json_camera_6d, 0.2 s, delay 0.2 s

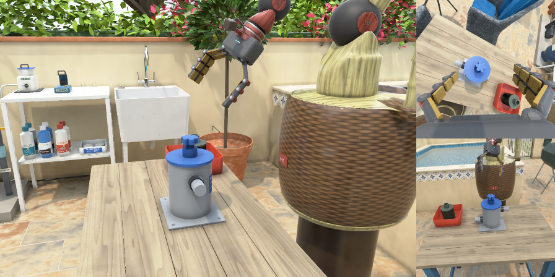R -1 -121 865, -60 78 17, -57 -57 59, 132. Camera 1291, 0 -95 -30
{"arm": {"position": [-0.001, -0.121, 0.865], "rotation": [-0.555, -0.262, -0.789, -0.573, -0.568, 0.591], "gripper": 0.132}}

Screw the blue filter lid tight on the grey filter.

{"arm": {"position": [-0.002, -0.122, 0.864], "rotation": [-0.550, -0.267, -0.792, -0.568, -0.575, 0.588], "gripper": 0.132}}
